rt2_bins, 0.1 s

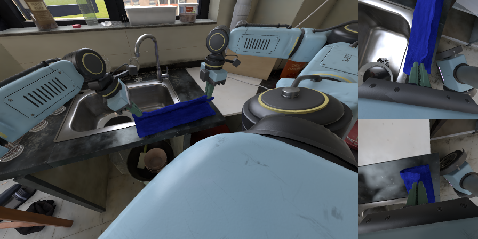R 240 -508 794, -1 1 -100, -85 53 2, 3. L 398 -250 792, -18 -38 -91, -85 52 -5, 3. Camera 69 -65 1107, 42 -56 -71, -80 -60 0

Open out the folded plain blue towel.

0 128 128 132 127 128 128 251 128 128 131 128 126 129 255
